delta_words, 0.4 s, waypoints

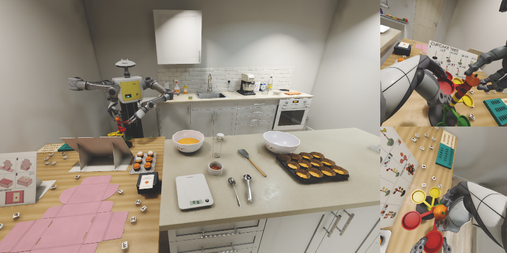R -638 493 1287, 43 89 -11, -86 45 24, 50, tips 13 18 134, 26 84 136, 7 84 135, -11 43 71. L -546 528 1297, -81 58 -13, -16 0 99, 48, tips 13 -17 134, 26 -79 135, 8 -83 136, -11 -47 60. Base. Camera 779, 0 41 91, 100 1 0

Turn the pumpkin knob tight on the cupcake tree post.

R right 0 close 5t501504500i500495500m500496500r500500500 L right 0 tipaway 0 close 15t496488499i499502500m500509498r500501500 B500500500
